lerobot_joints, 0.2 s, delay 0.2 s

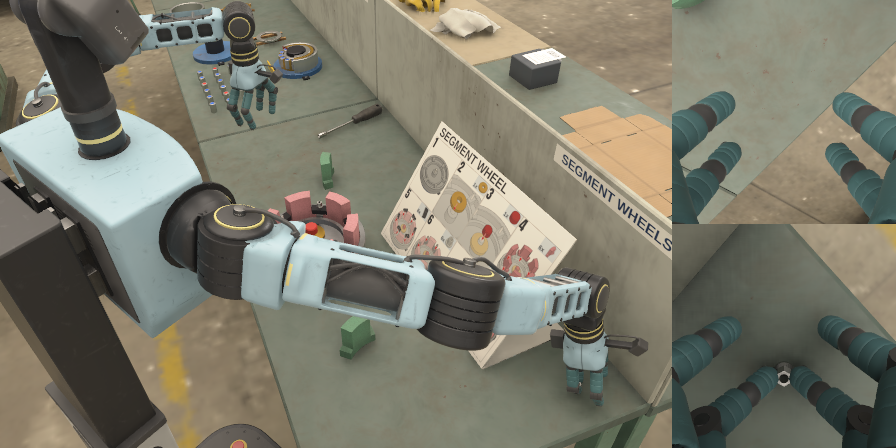R joints 74 63 -109 57 -94 53 -16, 484 -587 22, 8 -25 -97, -95 -31 0, 45, tips 19 -33 131, 19 28 131, -19 11 131, -19 -11 131. L joints 100 54 -99 92 96 -89 49, 514 277 247, 0 0 -100, -98 -19 0, 58, tips 19 37 131, 19 -37 131, -19 -37 131, -19 37 131. Torso joints 773. Base. Camera -199 -697 919, 53 55 -65, 68 -73 -7
{"right_j1.pos": 73.7, "right_j2.pos": 63.1, "right_j3.pos": -108.7, "right_j4.pos": 57.5, "right_j5.pos": -94.3, "right_j6.pos": 52.8, "right_j7.pos": -16.2, "right_grip.pos": 40, "right_thumb_x.pos": 18.6, "right_thumb_y.pos": -33.2, "right_thumb_z.pos": 131.0, "right_index_x.pos": 18.6, "right_index_y.pos": 28.2, "right_index_z.pos": 131.1, "right_middle_x.pos": -18.6, "right_middle_y.pos": 11.1, "right_middle_z.pos": 130.9, "right_ring_x.pos": -18.6, "right_ring_y.pos": -11.4, "right_ring_z.pos": 130.8, "left_j1.pos": 100.4, "left_j2.pos": 53.8, "left_j3.pos": -99.0, "left_j4.pos": 91.9, "left_j5.pos": 95.9, "left_j6.pos": -89.0, "left_j7.pos": 48.6, "left_grip.pos": 52, "left_thumb_x.pos": 18.6, "left_thumb_y.pos": 37.0, "left_thumb_z.pos": 131.0, "left_index_x.pos": 18.6, "left_index_y.pos": -37.3, "left_index_z.pos": 131.1, "left_middle_x.pos": -18.6, "left_middle_y.pos": -36.9, "left_middle_z.pos": 130.9, "left_ring_x.pos": -18.6, "left_ring_y.pos": 36.5, "left_ring_z.pos": 130.9, "t1.pos": 773.0, "forward.pos": 0.0, "left.pos": 0.0, "turn_left.pos": 0.0}

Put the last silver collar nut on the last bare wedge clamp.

{"right_j1.pos": 75.5, "right_j2.pos": 66.6, "right_j3.pos": -109.1, "right_j4.pos": 63.1, "right_j5.pos": -96.6, "right_j6.pos": 53.6, "right_j7.pos": -14.8, "right_grip.pos": 47, "right_thumb_x.pos": 18.6, "right_thumb_y.pos": -34.0, "right_thumb_z.pos": 131.0, "right_index_x.pos": 18.6, "right_index_y.pos": 34.4, "right_index_z.pos": 130.8, "right_middle_x.pos": -18.6, "right_middle_y.pos": 6.0, "right_middle_z.pos": 128.8, "right_ring_x.pos": -18.6, "right_ring_y.pos": -6.4, "right_ring_z.pos": 128.7, "left_j1.pos": 100.4, "left_j2.pos": 53.9, "left_j3.pos": -99.0, "left_j4.pos": 92.0, "left_j5.pos": 95.9, "left_j6.pos": -89.0, "left_j7.pos": 48.6, "left_grip.pos": 52, "left_thumb_x.pos": 18.6, "left_thumb_y.pos": 36.8, "left_thumb_z.pos": 131.0, "left_index_x.pos": 18.6, "left_index_y.pos": -37.1, "left_index_z.pos": 131.1, "left_middle_x.pos": -18.6, "left_middle_y.pos": -37.7, "left_middle_z.pos": 130.9, "left_ring_x.pos": -18.6, "left_ring_y.pos": 36.8, "left_ring_z.pos": 130.5, "t1.pos": 773.0, "forward.pos": 0.1, "left.pos": -0.1, "turn_left.pos": 0.0}
